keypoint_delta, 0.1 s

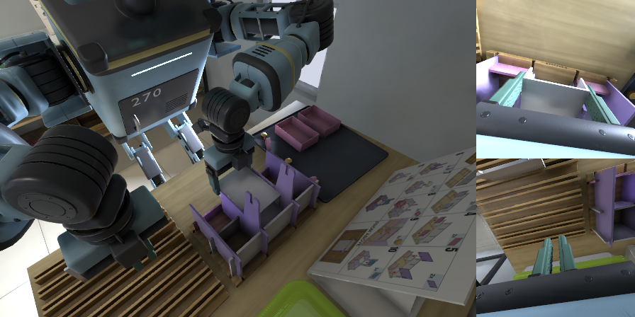R -164 374 138, 0 100 0, 75 0 66, 12. L -33 473 369, 0 100 -1, 75 0 66, 92. Base. Camera 1322, -3 73 68, 100 4 0

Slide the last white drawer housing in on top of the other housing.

R500500500 L500500500507500507492500493
